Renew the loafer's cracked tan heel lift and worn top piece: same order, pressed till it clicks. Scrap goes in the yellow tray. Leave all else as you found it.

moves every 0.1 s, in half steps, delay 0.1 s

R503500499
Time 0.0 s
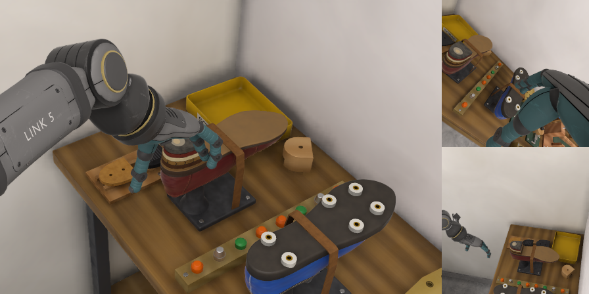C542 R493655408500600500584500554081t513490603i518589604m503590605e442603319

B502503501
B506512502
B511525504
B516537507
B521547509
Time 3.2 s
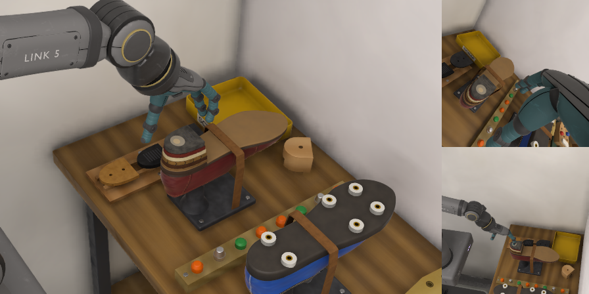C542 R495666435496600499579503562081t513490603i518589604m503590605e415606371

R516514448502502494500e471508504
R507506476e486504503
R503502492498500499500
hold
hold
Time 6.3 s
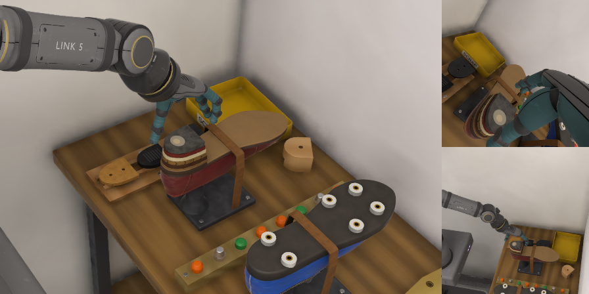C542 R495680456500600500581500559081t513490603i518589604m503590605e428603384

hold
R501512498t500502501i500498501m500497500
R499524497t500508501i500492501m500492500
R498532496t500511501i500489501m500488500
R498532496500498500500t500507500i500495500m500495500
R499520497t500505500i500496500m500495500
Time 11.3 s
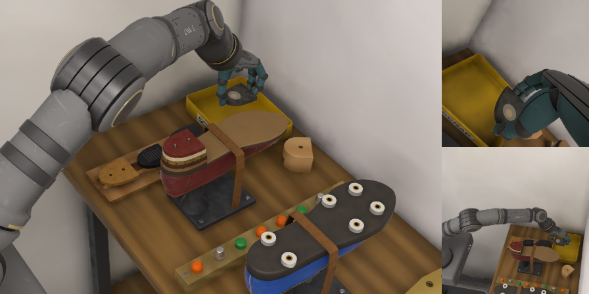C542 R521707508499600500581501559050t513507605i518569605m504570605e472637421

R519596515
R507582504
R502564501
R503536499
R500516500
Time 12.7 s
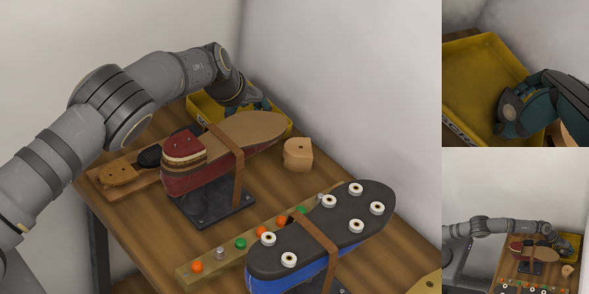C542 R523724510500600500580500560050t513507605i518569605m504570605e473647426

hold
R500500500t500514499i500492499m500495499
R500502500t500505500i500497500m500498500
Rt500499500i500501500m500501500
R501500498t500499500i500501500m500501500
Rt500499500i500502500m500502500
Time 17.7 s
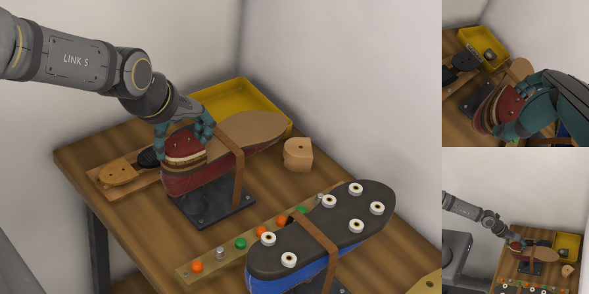C542 R495689456500600500580500560056t513504604i518573605m504573606e431603386

Rt501517499i500491500m500495499
Rt501522498i500487500m500492499
R503492499
R503478499t501521497i499486499m500490499
R500464500
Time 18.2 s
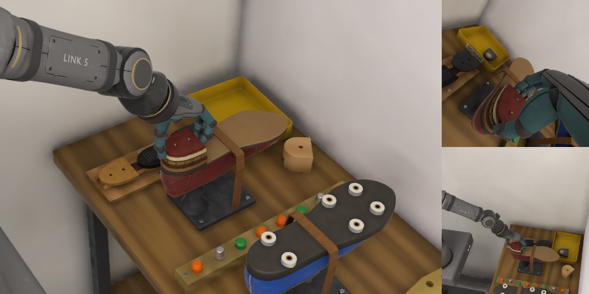C542 R495688456500600500580500560054t513507605i518572605m503573605e430603386

R500458500m500491499
R500464500i500486499
hold
R503492499
hold
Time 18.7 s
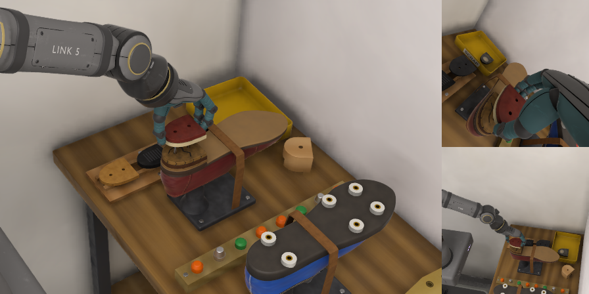C542 R495681456500600500580500560054t513507604i518572605m503573605e426603385

hold
hold
R520500513499500502500
R543500529498500503500
R572502551497500505500
R592504565496500507500
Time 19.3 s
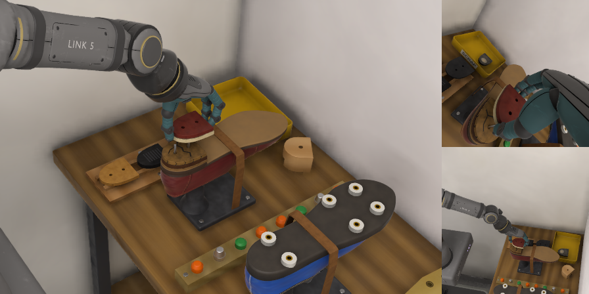C542 R500681460498600499580502560054t513507604i518572605m503573605e436603387

R604508575496500507500
R608518576496502507500
R600534570496502507500
R585548560496500507500
R558552542
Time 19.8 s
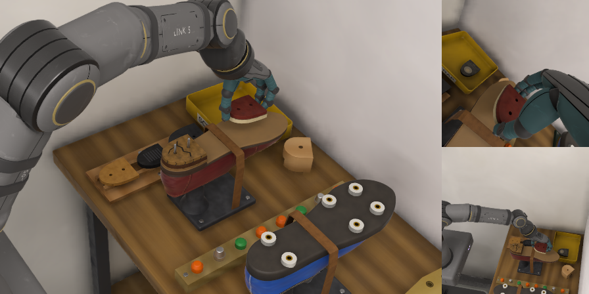C542 R522686476492600495580510559054t513507604i518572605m503573605e466615397

R535548524
R513530509
hold
R500502500
Rt500522498
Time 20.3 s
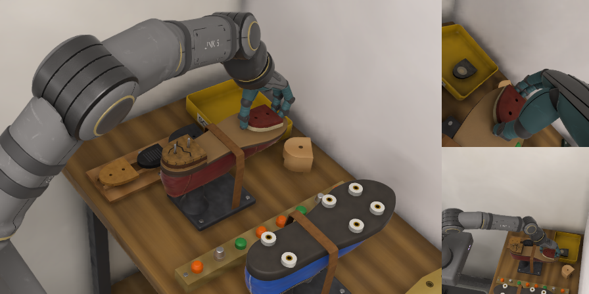C542 R526693479492599494580510559054t513507604i518572605m503573605e470620401

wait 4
R500498500
hold
hold
Rt500511500i500493500m500496500
R501500498t500500499i500499500m500499500
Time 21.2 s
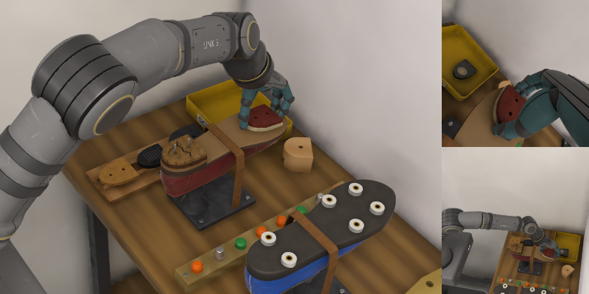C542 R526693479492600494580510559054t512506605i518572605m503573605e470620401

Rt500499500i500501500m500501500
Rt500499500i500502500m500502500
Rt500499500i500503500m500503500
Rt500498500i500503500m500503500
Rt500495500i500506500m500506500
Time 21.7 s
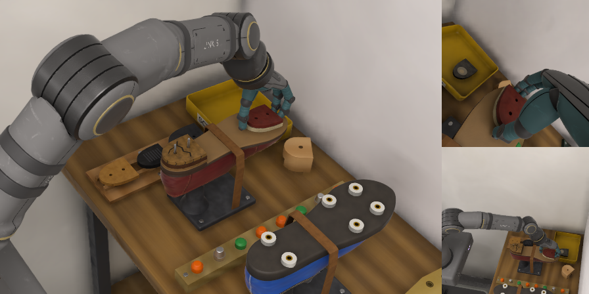C542 R526693479492600494580510559059t512503604i518575605m503575605e470620401

R500496500
R500480500t501496500
R497458498501500498500
R481440485502500497500
R459434467503500495500
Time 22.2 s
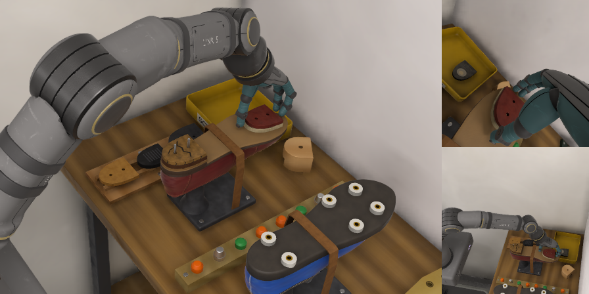C542 R526689479492600495580509559070t513498604i518580605m503580605e468618400

R433446450504500493500
R416462436504500493500
R406478429503500495500
R402486427502500497500
R407492430502500497500
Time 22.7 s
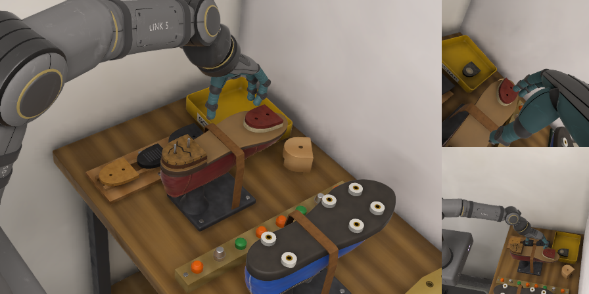C542 R510679467498600498580503560070t513498604i518580605m503580605e445605389

R418498435502502497500
R439514451
R461530469
R481544485
R496548495500500500500
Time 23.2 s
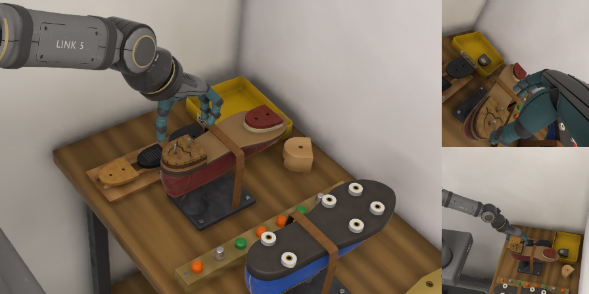C542 R495681456500600500581500559070t513498604i518580605m503580605e427603386

R501548498
R502542501
R502528501
hold
hold
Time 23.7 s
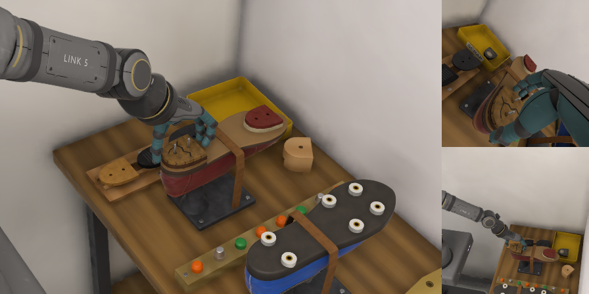C542 R495690456500600500581500559070t513498604i518580605m503580605e431603387

hold
Rt500503500i500498500m500497500
Rt500505500i500496500m500495500
Rt500505500i500496500
Rt500505500i500496500m500495500
Rt500505500i500495500m500495500
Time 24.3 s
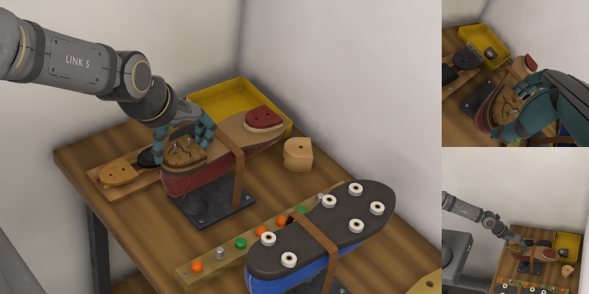C542 R495691456500600500581500559060t513503604i518576605m503575605e432603387

Rt500505500m500495500
Rt500501500i499500500m500499500
Rt500506500i500498500m500499500
Rt500511500i500494500m500497499
Rt500514500i500492500m500496499
R501498498m500495499
R501488498i500491500m500494500
R501476498t500513499
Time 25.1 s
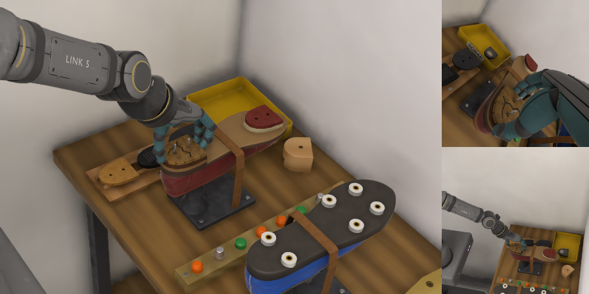C542 R495690456500600500581500559056t513506605i518574605m503574605e431603387

R502464501
R500462500
R501464498
R501468498
R503478499
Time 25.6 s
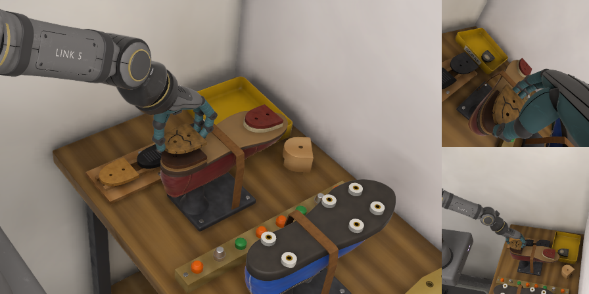C542 R494683456500600500581500559056t513505604i518574605m503574605e426603385

hold
hold
hold
hold
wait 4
R503502521
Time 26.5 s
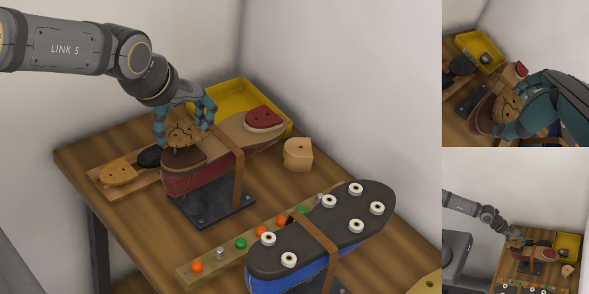C542 R495681456500600500581500559056t513505604i518574605m503574605e426603385

R503504546
R504504575499500502500
R506504598
R509504615502498501500
R511508623e632540548
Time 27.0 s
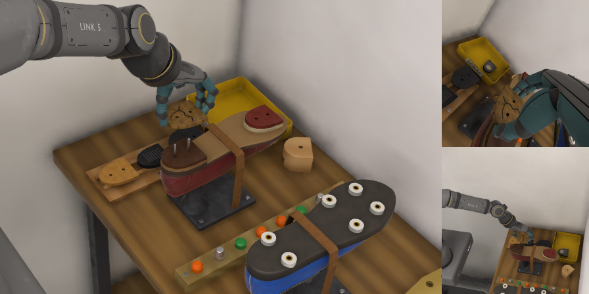C542 R495682472499600499580502559056t513505604i518574605m503574605e445605389

R518516623t502513499i499492500e614554568
R522524621e595564581
R531536615e575572589
R538546608501500498500e558580593
R546558599e546586589
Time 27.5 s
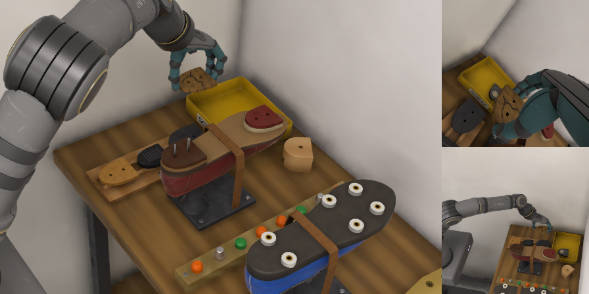C542 R500688499499600499580501559056t514505604i517574605m503574605e466619407

R554564592e535594587
R557570587t499513500e526604586
R557574580e515612581
R552582566
R540588551
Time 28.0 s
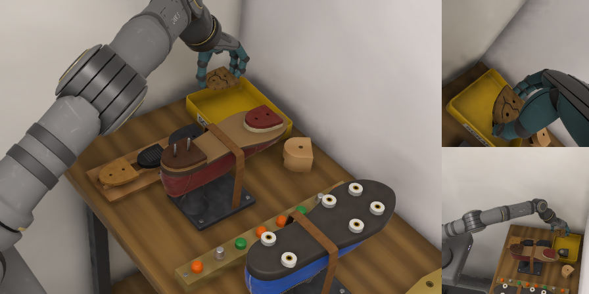C542 R512704518499600499581502559056t513505605i517574605m503574605e471643426

R526594532
R513592516
R507578504
R502558501
R501532498
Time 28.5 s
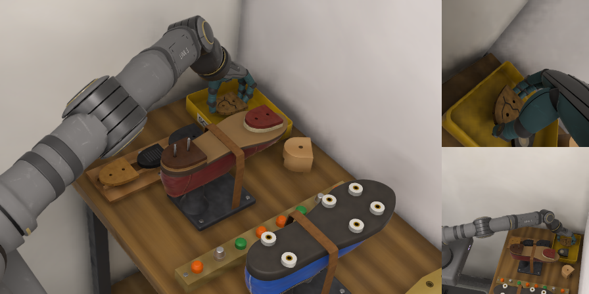C542 R516723522499600500580501559056t513505605i517574605m503574605e470658432

R500514500
R501502498
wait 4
R499496497
hold
hold
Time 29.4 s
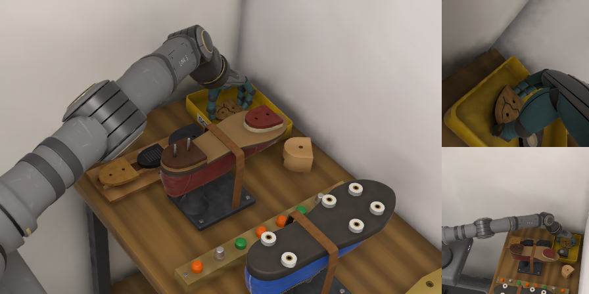C542 R515724522499600500580501560056t513505605i517574605m503574605e470658432

hold
R501500498t500510500i500494500m500496500
R501502498t500503500i500498500m500499500
Rt500499500i500501500m500501500
Rt500499500m500501500
Rt500498500i500502500m500502500
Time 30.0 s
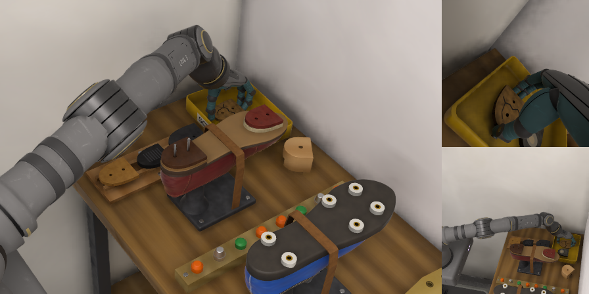C542 R515725522499600500580501560059t513503605i517575605m503575605e470658432

Rt500498500i500503500m500503500
Rt500494500i500506500m500507500
R501496498m500508500
R501478498500504500500m501508500
R501452498500508500500m501504500
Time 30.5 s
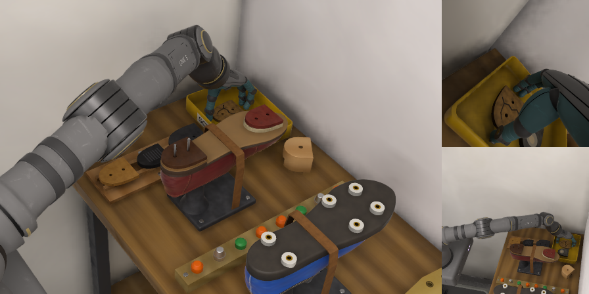C542 R516724522499600500581501559072t513497605i517581605m503583605e470658432

R498420496500514500500i500501500m501500500
R491402492500518500500m500498500
R466416468500522500500e496416471
R442444439500524500500e497392452
R424476417500524500500e489384442
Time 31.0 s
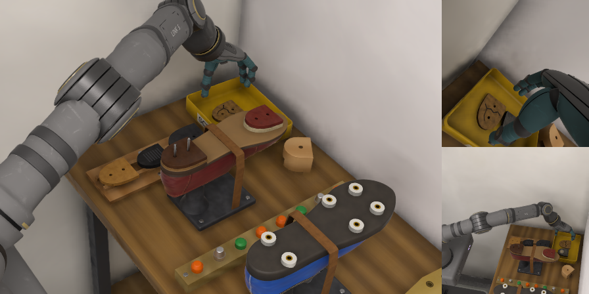C542 R511707517500600500588500547073t513497605i517582605m504582605e469643428

R417496405500524500500e475396444
R414508403500524500500e466410450
R414510403500524500500
R413510404499522502500
R410510405499522502500
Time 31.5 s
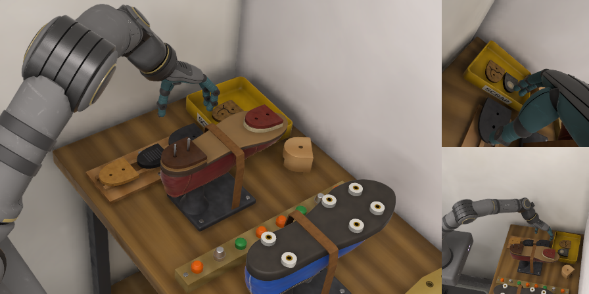C542 R492708497501600501595499531073t513497605i517582605m504582605e461623417

R411510406497522501500
R413512407497522501500
R418518411497522501500
R426526421499520502500
R448536445499514502500e488494497
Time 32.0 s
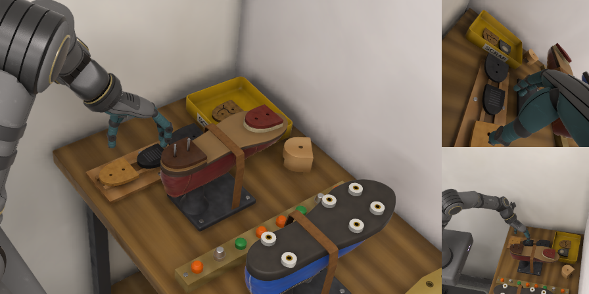C542 R473711477501600501599499515073t513497605i517582605m504582605e451613410

R471540468e503508509
R489530488
R498514496
hold
hold
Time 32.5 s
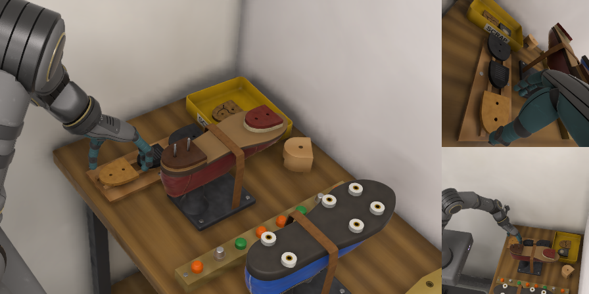C542 R469716473501600500599499512073t513497605i517582605m504582605e451615412

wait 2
R500512500500502500500
R499524502500504500500
R496532502500506500500
R496530502
R497520501
